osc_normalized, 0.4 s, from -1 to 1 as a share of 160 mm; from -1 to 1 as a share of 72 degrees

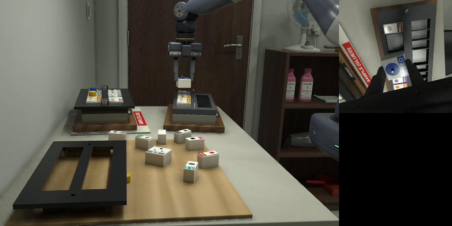R 483 -388 146, 0 1 -100, -100 -2 0, 44. Base. Camera 664 823 308, -11 -97 -23, -99 10 2

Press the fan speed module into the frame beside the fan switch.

[-0.039, -0.196, -0.147, 0.000, 0.002, -0.114, 0.39, 0.000, 0.000, 0.000]
